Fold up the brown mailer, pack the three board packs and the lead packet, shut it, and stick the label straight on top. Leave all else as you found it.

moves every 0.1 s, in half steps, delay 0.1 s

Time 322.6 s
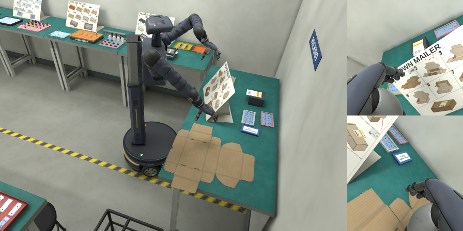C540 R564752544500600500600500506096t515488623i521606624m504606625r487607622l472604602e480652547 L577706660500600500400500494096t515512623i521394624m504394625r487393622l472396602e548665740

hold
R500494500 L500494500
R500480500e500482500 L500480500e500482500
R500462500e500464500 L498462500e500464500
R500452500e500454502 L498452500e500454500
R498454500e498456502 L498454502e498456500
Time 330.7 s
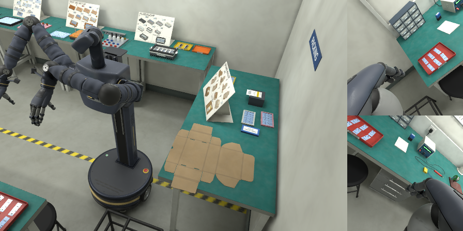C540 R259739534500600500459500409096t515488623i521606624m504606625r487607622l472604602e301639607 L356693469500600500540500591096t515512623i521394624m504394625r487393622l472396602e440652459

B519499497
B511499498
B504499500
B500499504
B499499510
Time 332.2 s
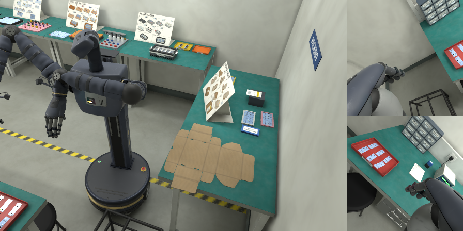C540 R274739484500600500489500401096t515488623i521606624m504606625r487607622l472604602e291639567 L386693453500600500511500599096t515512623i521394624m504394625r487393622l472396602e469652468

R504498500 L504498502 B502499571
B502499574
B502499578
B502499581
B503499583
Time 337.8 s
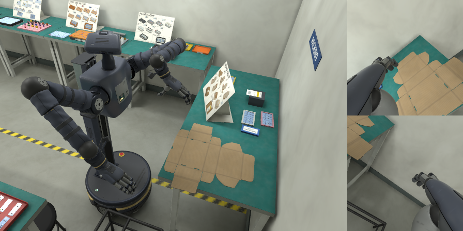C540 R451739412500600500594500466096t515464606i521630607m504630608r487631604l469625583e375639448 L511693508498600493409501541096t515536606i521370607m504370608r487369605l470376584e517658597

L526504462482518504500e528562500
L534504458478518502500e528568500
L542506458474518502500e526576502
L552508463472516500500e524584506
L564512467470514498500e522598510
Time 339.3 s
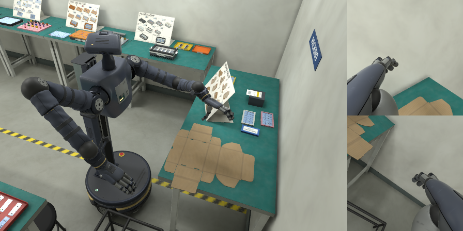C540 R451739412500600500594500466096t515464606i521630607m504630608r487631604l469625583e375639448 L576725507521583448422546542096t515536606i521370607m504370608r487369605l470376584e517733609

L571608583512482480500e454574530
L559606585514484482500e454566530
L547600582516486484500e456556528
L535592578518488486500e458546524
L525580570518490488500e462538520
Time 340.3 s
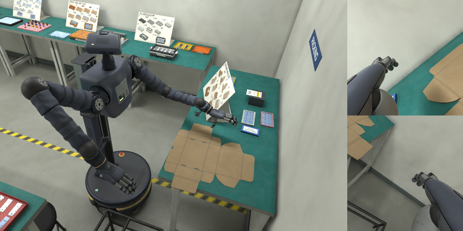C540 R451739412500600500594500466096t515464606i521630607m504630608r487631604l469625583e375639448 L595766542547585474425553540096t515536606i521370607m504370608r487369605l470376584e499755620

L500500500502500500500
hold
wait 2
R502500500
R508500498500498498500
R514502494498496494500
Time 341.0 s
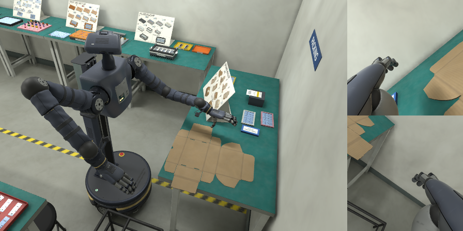C540 R451739412500600500594500466096t515464606i521630607m504630608r487631604l469625583e375640447 L595766542547585475425553540096t515536606i521370607m504370608r487369605l470376584e499756619

R522504492498494490500
R530504490498494486500
R538504488496492484500e494534472
R544506486494492482500e496540468
R552508485494492480500e494552464
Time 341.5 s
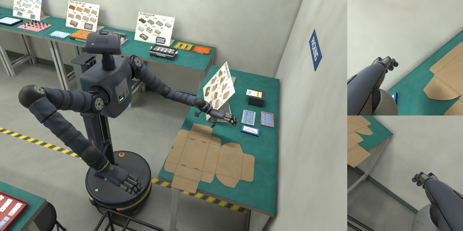C540 R460740410512599498595488472096t515464606i521630607m504630608r487631604l469625583e373648440 L595766542547585475425553540096t515536606i521370607m504370608r487369605l470376584e499756619

R558506481494492476500e494564460
R562506481492492474500
R568506481490494474500
R572508481490496474500
R576508479490498474500
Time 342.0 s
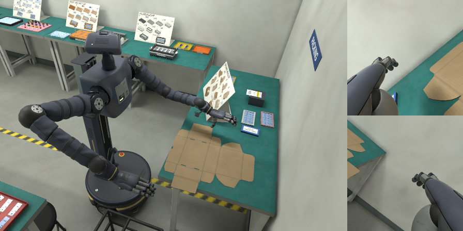C540 R478742404534594493592466480096t515464606i521630607m504630608r487631604l469625583e373668429 L595766542547585475425553540096t515536606i521370607m504370608r487369605l470376584e499756619

R578508481490500474500
R578512483490502474500e520604468
R582514485490504476500e528612472
R586518489492506480500
R586522495492506484500
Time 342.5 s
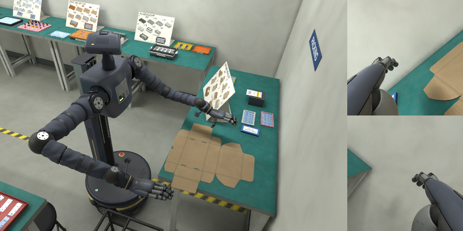C540 R500745399554583485581444483096t515464606i521630607m504630608r487631604l469625583e382696421 L595766542547585475425553540096t515536606i521370607m504370608r487369605l470376584e499756619

R586524501494506486500
R588524509494506490500
R588530519496506494500e572594509
R588530529498506496500e576592517
R584534537e578586525
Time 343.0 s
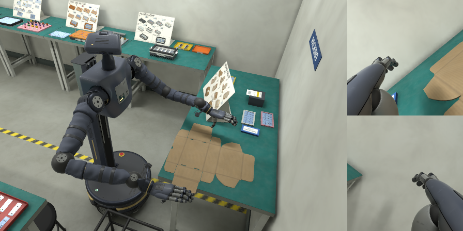C540 R522751401561577480575436482096t515464606i521630607m504630608r487631604l469625583e396717421 L595766542547585475425553540096t515536606i521370607m504370608r487369605l470376584e499756619

R584532547502500502500e578578531
R581532557504498504500e580568535
R577528565502494504500e578558539
R573526571502492506500e574550541
R567522575504492508500e570542543
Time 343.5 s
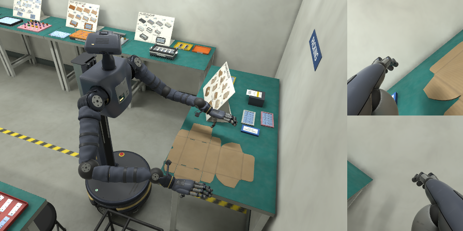C540 R546761417559579483577439482096t515464606i521630607m504630608r487631604l469625583e421739431 L595766542547585475425553540096t515536606i521370607m504370608r487369605l470376584e499756619

R561516575504490506500e566536543
R555514575502488506500e558528543
R549512573502488506500e554522541
R541506568502488504500e546516536
R533506560502490504500e538514532
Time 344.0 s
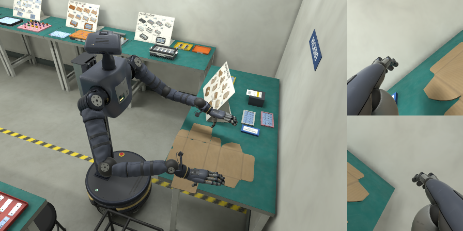C540 R562766437555583491582445488096t515464606i521630607m504630608r487631604l469625583e437746443 L595766542547585475425553540096t515536606i521370607m504370608r487369605l470376584e499756619

R528502548502490504500e532510526
R520500538502492502500
R514500526500496502500
R506502516500498500500
R502500506
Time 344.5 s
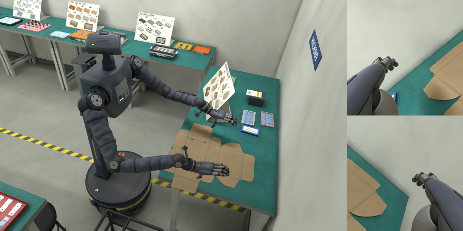C540 R567766448553585495585447493096t515464606i521630607m504630608r487631604l469625583e442748447 L595766542547585475425553540096t515536606i521370607m504370608r487369605l470376584e499756619

hold
hold
Rt500501501i500499501m500499501r500499501l500499501 Lt500499501i500501501m500501501r500501501l500501501
Rt500503502i500498502r500496504l501497504 Lt500497502r500504503l501502503
Rt500512508i500493504m500495502 Lt500488508i500506504m500504502r500504503
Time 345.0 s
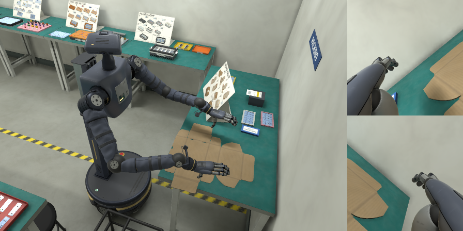C540 R568766449553585496584447493096t515465607i521629608m504630609r487629606l470624585e442748447 L595766542547585475425553540096t515535607i521371608m504370609r487370606l470378587e499756619

Rt500503503i500497502m500498501 Lt500497502i500502501m500502501
Rt500511507i500493504m500496502 Lt500489507i500507504m500505502
Rt500496498i500501500m500499501 Lt500504499i500500501m500501502
Rt500503502i500498501m500498501 Lt500497503i500502502m500502501
Rt500495497i500503499m500502500 Lt500506497i500497499m500498500
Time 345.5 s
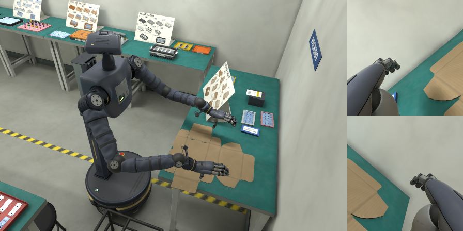C540 R568766449553585496584447493096t515472613i521624611m504626611r487627608l470622587e442748447 L595766542547585475425553540096t515528613i521376611m504374612r487373608l470378587e499756619

Rm500501500r500499501l500499501 Li500499500m500500501
Rt500498499i500502499m500501500r500496503l501497503 Lt500502499m500499500r500504504l501503503
Rt500507505i500496502m500497501 Lt500492505i500505503m500503501
Rt500502501i500496503m500496503 Lt500497502i500503503m500504503
Rt500506503i500496502m500498501 Lt500492504i500505502m500503501
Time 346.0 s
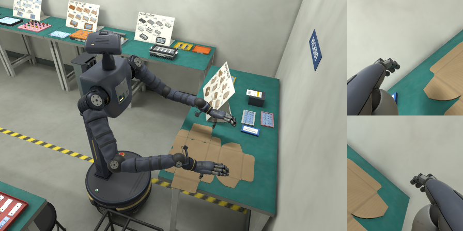C540 R568766449553585496584447493096t515473614i521623612m504625612r487623611l471619590e442748447 L595766542547585475425553540096t515527614i521377613m504375612r488376611l471381590e499756619

Rt500518508i500490505m500495502 Lt500482508i500510504m500505502
Rt500500501i500499500m500500501 Lt500501499i500502501m500500501
Rt500506503i500496503m500497502 Lt500497501i500504502m500502501
Rt500489495i500504499m500500502r500499501l500499501 Lt500511495i500493497m500498500r500501500l500501501
Rt500496498i500500502m500497504r500496503l501497503 Lt500496502i500500501m500502501r500504503l501503504
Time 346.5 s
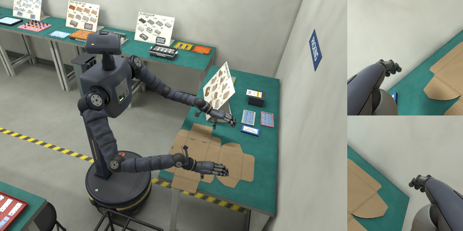C540 R568766449553585496584447493096t515480618i521617616m504621615r487623612l471619590e442748447 L595766542547585475425553540096t515521617i521383616m504379615r488377612l471381590e499756619

Rt500500499i500501500m500499501l501497504 Lt500503499i500499501m500502503l500502502
Rt500515505i500493503m500496501 Lt500494503i500502501m500501501l500503502
Rt500502501i500497502m500498501 Lt500482505i500508503m500505501
Rt500506503i500495503m500496502 Lt500500499i500502501m500501500
Rt500491497i500503499m500501500r500498501l499500500 Lt500496501i500504502m500503501r500503501l500501500
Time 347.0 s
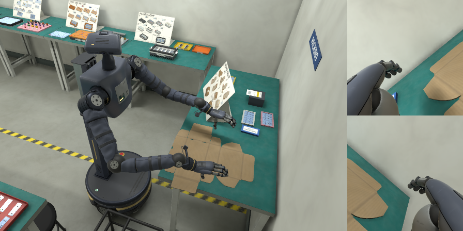C540 R568766449553585496584447493096t515483619i521614619m504617618r488619614l472614595e442748447 L595766542547585475425553540096t515511621i521386618m504383617r488381615l472387596e499756619

Rt500504502i500497501m500498501r500496503l499498502 Lt500510498i500499501m500501503r500504502l500501501
Rt500495498i500500501m500498502 Lt500506499m500502503
Rt500504501i500497501m500499500 Lt500505498i500500501m500502503
Rt500518504i500490503m500495501 Lt500492502i500504501m500502500r500501501
Rt500503501i500497501m500499500 Lt500501500i500501501m500501501
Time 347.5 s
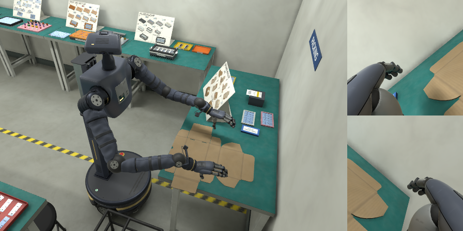C540 R568766449553585496584447493096t515484620i521612620m504615619r488615617l471612597e442748447 L595766542547585475425553540096t515519619i521386619m504385620r488385616l472389597e499756619

Rt500508502i500495502m500497501
Rt500513503i500493503m500496502
Rt500494499i500504499m500502500r500498501l500496503 Lt500501500i500501501m500501501l500503502
Rt500501501i500501500m500500501r500496502 Lt500495501i500503501m500502500r500504502
Rt500486497i500505499m500499502 Lt500486504i500508503m500505501
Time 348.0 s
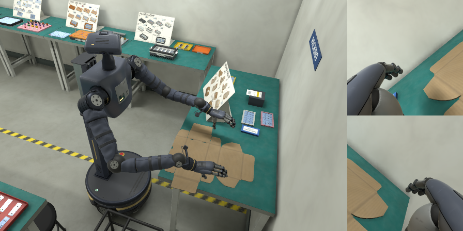C540 R568766449553585496584447493096t515492623i521608622m504613621r488613618l471609599e442748447 L595766542547585475425553540096t515519619i521388621m504386621r488386618l472391599e499756619

Lt500495502i500504502m500502501
Lt500489503i500506502m500503501
Lt500480503i500511503m500506501
Rt501500500l500499501 Lt501477503i500512503m500507501r500502502l500501501
Rt500503501m500501500r500496502l500496503 Lt500509499i501497500m500501502r500503502l500504503
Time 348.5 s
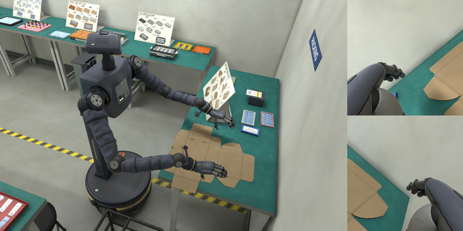C540 R568766449553585496584447493096t515484621i521610622m504610623r488611619l471608600e442748447 L595766542547585475425553540086t515498624i520400625m504393623r488389619l472392599e499756619

Rt500513503i500494502m500497500 Lt500518498m500499502r500503502
Rt500503501i500496502m500497502 Lt500514498i500494499m500495499r500502501
Rt500509502i500495502m500498501r500499501 Lt500506499i500498500m500501501
Rt501523503i500489503m500494501
Rt500496499i500501500m500498501
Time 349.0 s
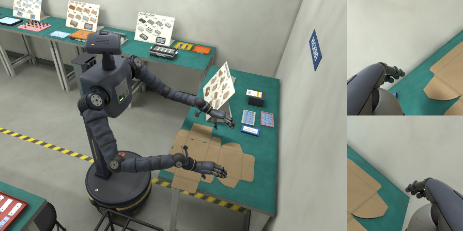C540 R568766449553585496584447493090t515499625i521602625m504606624r488607621l471604602e442748447 L595766542547585475425553540096t515512623i521394624m504393625r488393622l472396602e499756619

Rt500489498i500503499m500499501r500499500
Ri500506499m500502501
Rt500494499
Rr500501500
hold
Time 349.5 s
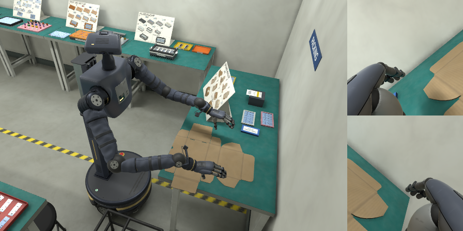C540 R568766449553585496584447493096t515487623i521606624m504607625r488606622l471604602e442748447 L595766542547585475425553540096t515512623i521396625m504394625r488393622l472396602e499756619

hold
hold
R500536506 L498536496
R500568510 L496568494
R502566506 L498566494
R502536500 L502538496
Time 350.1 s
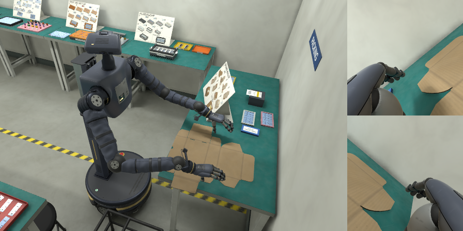C540 R568776450553585496584447493096t515487623i521606624m504607625r488607622l471604602e442751450 L595776541547585475425553540096t515512623i521396625m504394625r488393622l472396602e496759617

R500516502 L500516498
L498504500
hold
hold
R490506510500500502500 L486506496500502502500
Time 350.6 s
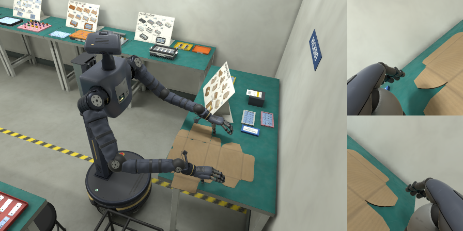C540 R568778450553585496584447493096t515488623i521606624m504607625r488607622l471604602e442752451 L595778541547585475425553540096t515512623i521396625m504394625r488393622l472396602e496759617

R474510520500498504500 L468512492502504502500
R452514524500496510500t501499500 L450514495504508506500
R434514521502494514500t502497499 L438514503508512512500t503505499
R426514521502492516500t502494498 L432516507508514514500t504508498
R424514523502492518500t502492498 L430516505508514514500t505510497
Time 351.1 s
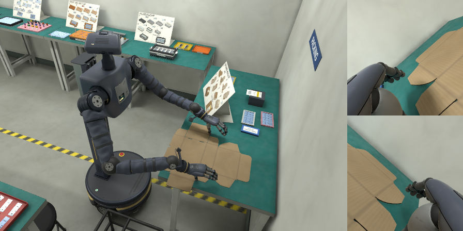C540 R555780456546589498589454497096t514493624i521606624m504607625r488607622l471604602e432754447 L582780541539589475426546549096t512506625i521396625m504394625r488393622l472396602e493760624

R424514523500494518500t502492498 L430516505510514516500t505511497
R428514521500494516500t503492498 L432516505510514514500t506511496
R444514515502494512500 L444514503508512512500t506511496
R458512512502494510500t504493498 L458512502504508508500
R476512508 L478510500502504504500
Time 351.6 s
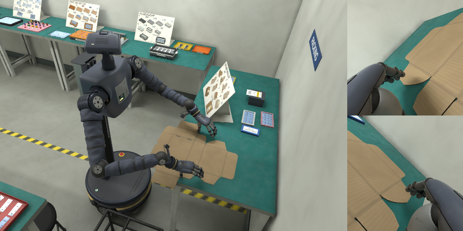C540 R538781460534594501594466502096t514488623i521606624m504607625r488607622l471604602e421752441 L566782542526594479428534560096t515515622i521396625m504394625r488393622l472396602e491758632

hold
R498508502 L498506500t505503499
Lt505503500
R500506500t503496499 L498504500t504502500
R504494494500502498500 L506494504498498500500t504501500
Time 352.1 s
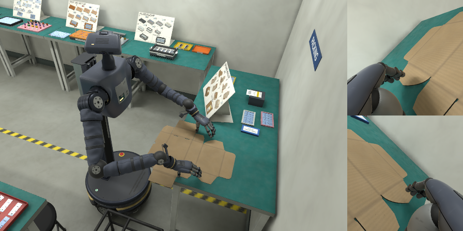C540 R537782460533594501594467503096t515486623i521606624m504607625r488607622l471604602e420752441 L565782542525595480428533561096t515516622i521396625m504394625r488393622l472396602e491758632

R510482486502504498500t503497499 L510484504t502499500i500501500r500502500l500501501
R512474476512510504500t501499500 L494478496502498504500t499492502i500503501m500502500
R508474466522516514500t498503501 L468482488508502510500t497484504i500506502m500504501r500504500l500502501
R506476462526520518500t498504501 L456484482510504512500t498498501i500499500m500503500l500501500e516490490
R506478464526520518500 L458486482512504512500t499500501m500503500l500502501
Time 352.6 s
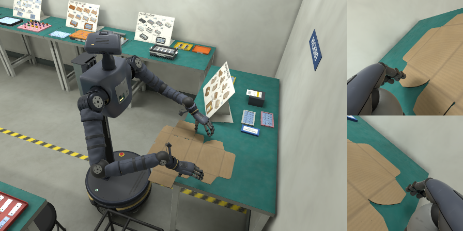C540 R539777455527596509596474490096t516485622i521606624m504607625r488607622l471604602e423749439 L562778541521596482426527562092t516506625i521401626m504397626r488397622l472398603e493757632

R506482478526520518500 L460494480508504510500
R506486490528520518500 L462500478504502506500t500498500i500500499m500502500r500502500l500498499
R502488498528520518500 L462504480504502504500t500494501i500499500m500501500l500501501
R500490498526520518500 L462504480504502504500t500498500m500502500l500498499
R502490496526520518500 L462504480504500504500t500496501i500497499l500503502
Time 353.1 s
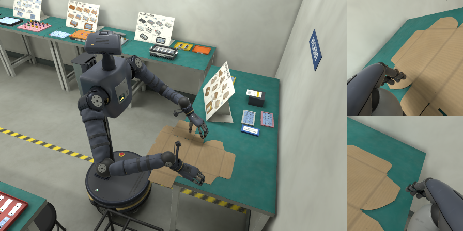C540 R539772451513594531594498466096t516487623i521606624m504607625r488607622l471604602e432746439 L550777535513598488426518565089t515504625i521401626m504400625r488399622l472398603e494758627

R502492498526520518500 L462504478504502504500t500489501i500502500m500503500r499502500
R502492498526520518500 L464504478t500501500i500500499m500501500
R502492498526518518500 L464504478502502504500t500504499m500501500r500502500l500501501
R502490498526518518500 L462504478504502504500
R500492498526520518500 L464502480504500504500t500501499m500502500r500502500l500501501
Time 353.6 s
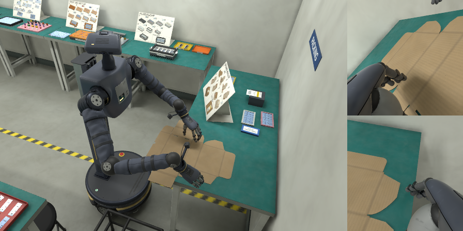C540 R540770451504585552584525453096t516487623i521606624m504607625r488607622l471604602e439744441 L540778529510599491427513567085t515504625i521405627m504402625r488401622l472401605e493760622

R500492498526520518500 L462504480504500504500
R500492498526520518500 L462504480t500498500i500495498m500502500r500502500l500502501
R500492498526520518500 L462502478502502504500t500490501i500497499m500503500
R500492500528520518500 L462504478504502504500t500498500i500494498m500502500r500501500
R502492498528520518500 L462504478504502504500i500496498r500501500
